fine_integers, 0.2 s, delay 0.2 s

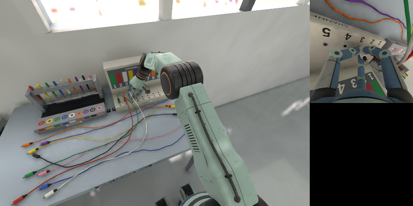R 639 72 74, 5 48 -88, 14 87 48, 10, tips 0 -13 145, 12 6 145, -12 6 145. Base. Camera 47 176 631, 62 -29 -73, -42 -91 0
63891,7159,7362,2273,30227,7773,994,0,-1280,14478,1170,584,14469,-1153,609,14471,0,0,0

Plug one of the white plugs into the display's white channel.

63902,7265,5928,2388,30824,5246,0,0,61,13728,-638,-408,13364,667,-422,13323,-1,-8,-1
